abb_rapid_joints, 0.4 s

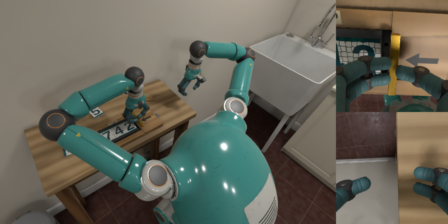R joints 141 96 -68 132 125 -102 -11, 355 -242 74, 0 0 -100, 12 99 0, 54, tips 0 -36 134, 12 35 135, -12 35 135. L joints 144 61 -76 119 -63 92 -7, 398 65 45, 1 -1 -100, -13 -99 1, 5, tips 0 13 130, 12 -9 131, -12 -9 131. Torso joints 263. Base. Camera -91 422 715, 46 -53 -71, -70 -71 8
T_ROB_R: MoveAbsJ [140.6,96.1,-67.7,131.8,125.2,-102.1,-11.0], vmax, fine, tool0;
T_ROB_R: g_MoveTo 54.4;
T_ROB_R: Set_thumb [0.0,-36.2,133.7];
T_ROB_R: Set_index [11.5,35.3,134.9];
T_ROB_R: Set_middle [-11.5,35.2,135.0];
T_ROB_L: MoveAbsJ [144.0,61.1,-75.8,118.9,-63.1,91.9,-6.8], vmax, fine, tool0;
T_ROB_L: g_MoveTo 5.0;
T_ROB_L: Set_thumb [0.0,13.2,130.3];
T_ROB_L: Set_index [11.5,-8.9,131.0];
T_ROB_L: Set_middle [-11.5,-8.9,131.0];
Set_torso [262.5];
Set_base [0.0,0.0,0.0];

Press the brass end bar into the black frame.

T_ROB_R: g_MoveTo 54.6;
T_ROB_R: Set_thumb [0.0,-36.4,133.7];
T_ROB_R: Set_index [11.5,35.3,135.0];
T_ROB_R: Set_middle [-11.5,35.3,135.1];
T_ROB_L: MoveAbsJ [143.6,60.9,-76.0,119.2,-63.5,91.7,-6.8], vmax, fine, tool0;
T_ROB_L: g_MoveTo 0.0;
T_ROB_L: Set_thumb [0.0,5.7,125.3];
T_ROB_L: Set_index [11.5,-2.5,127.5];
T_ROB_L: Set_middle [-11.5,-2.5,127.5];
